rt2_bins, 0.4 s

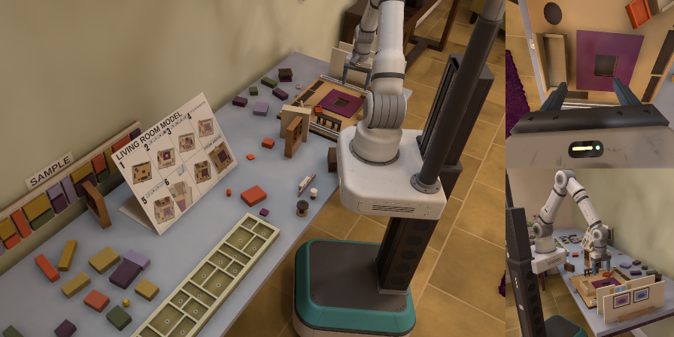R 71 -488 111, 0 0 -100, 93 -36 0, 84. Base. Camera 382 1147 1102, 5 -73 -68, -100 -8 1

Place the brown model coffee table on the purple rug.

0 194 81 119 129 128 161 61 128 128 128
